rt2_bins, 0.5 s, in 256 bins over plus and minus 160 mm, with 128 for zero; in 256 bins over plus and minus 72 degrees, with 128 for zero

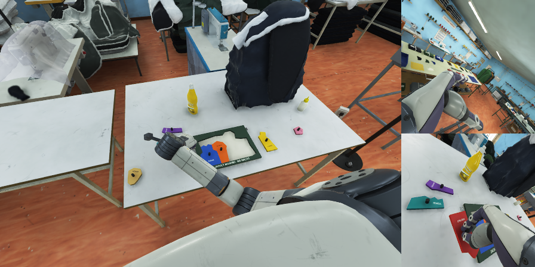R 510 -118 75, 0 0 -100, 68 -73 0, 1, tips 15 36 124, 24 49 125, 7 54 125, -10 43 56, -22 42 51. L 211 649 635, 31 94 -15, 94 -33 -12, 96, tips 15 12 123, 21 -106 124, 4 -106 125, -13 -107 122, -28 -104 102. Head -24 52. Camera 119 -30 711, 56 -25 -79, -40 -92 0

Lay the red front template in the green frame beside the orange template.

0 127 121 129 128 128 139 255 128 123 130 128 130 129 128 131 130 128 128 128 128 128 128 128 128 128 128 128 128 0 128 128 128 128 128 128 128 128 128 128 128 128 128 128 128 128 128
